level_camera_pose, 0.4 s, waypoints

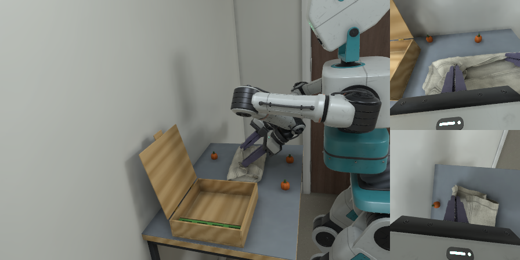R 158 580 1260, -68 68 26, 65 73 -21, 3. L 137 566 1069, -74 64 21, 26 -1 97, 4. Base. Camera 609, -5 34 94, 99 14 0
R540645565432568526565573479003 L534642517426564521526499597004 B500500500

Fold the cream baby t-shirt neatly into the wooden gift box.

R541645564432569526566573481000 L536642517422559521526500597006
